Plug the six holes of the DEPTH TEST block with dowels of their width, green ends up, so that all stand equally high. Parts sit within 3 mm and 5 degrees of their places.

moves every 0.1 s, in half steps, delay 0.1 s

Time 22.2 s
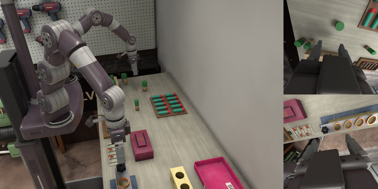C531 R471659411500600500517500401094e429556443 L486679613508600501519500402057e434577586

L566544482501500493500
L535540490501500493500
L512528497
hold
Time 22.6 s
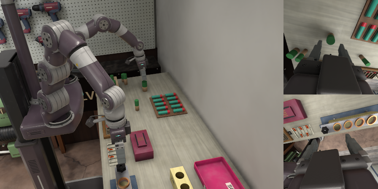C531 R471659411500600500517500401094e429556443 L496687611511599502519500402057e441584586

L500502500
hold
hold
hold
L497510503
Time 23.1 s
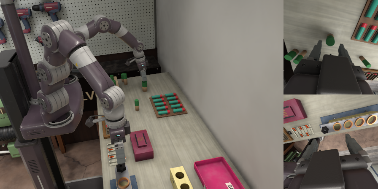C531 R471659411500600500517500401094e429556443 L496688611512599502519500402057e441585586

L498524505
L499540503
L499550503
L498546501
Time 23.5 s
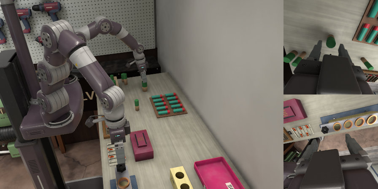C531 R470659411500600500517500401094e429556443 L496694611512599502519500402057e444590588

L498534501
L497516499
hold
hold
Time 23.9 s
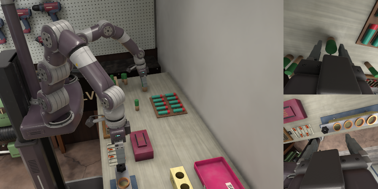C531 R471659411500600500517500401094e429556443 L496700611512599502519500402057e445593588

L498498501500500500460
L498498501500500500460
L498498501500500500461
hold
